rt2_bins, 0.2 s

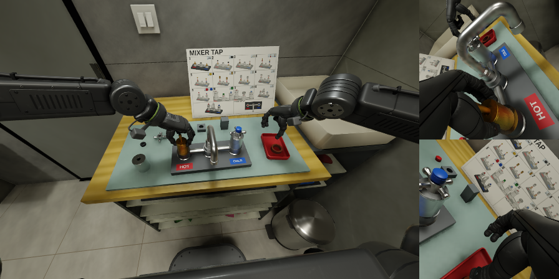R 449 -252 113, 0 0 -100, 96 29 0, 49, tips 12 8 105, 20 70 106, 6 70 105, -8 34 56, -18 33 50. L 433 51 98, 0 2 -100, -21 98 2, 26, tips 6 -19 104, 21 -55 105, 5 -59 106, -8 -34 50, -18 -33 45. Base. Head -6 48. Camera 129 -9 444, 67 -7 -74, -10 -99 0

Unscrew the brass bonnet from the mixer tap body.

0 128 128 128 128 128 128 100 128 128 128 128 128 128 128 128 128 128 128 128 128 128 128 128 128 128 129 128 187 219 128 128 128 128 128 128 128 128 128 128 128 128 128 128 128 128 128 128 128 128
